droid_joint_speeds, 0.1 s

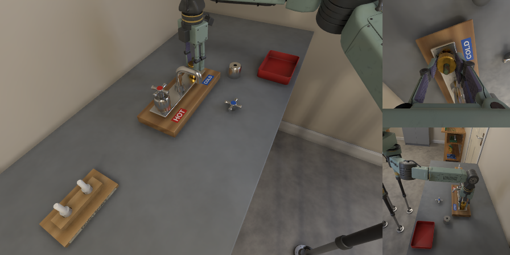R joints 52 107 -102 65 -70 87 112, 826 -216 839, 0 0 -100, -98 19 0, 39. Torso joints 572. Base. Camera 445 286 1243, 40 -50 -77, -80 -60 -3

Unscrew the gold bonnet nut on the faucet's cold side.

[0.03, -0.09, 0.16, 0.02, -0.15, 0.09, -2.13, 0.75, 0.000, 0.000, 0.000, 0.00]
